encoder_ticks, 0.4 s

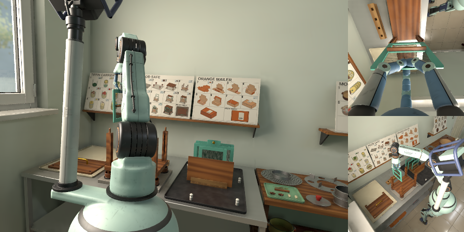R joints -36 24 53 -3 98 -111, 447 304 499, 0 0 -100, -83 56 0, 0, tips 0 -5 146, 6 4 145, -11 7 146. Torso joints 307. Base. Camera -627 -283 533, 96 25 -14, 26 -97 5
1639,2324,2656,2010,3160,788,0,0,-5,146,6,4,145,-11,7,146,307,0,0,2048

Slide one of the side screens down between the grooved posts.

1619,2336,2668,2014,3136,758,20,0,16,132,-18,-11,126,16,-9,126,307,0,0,2048
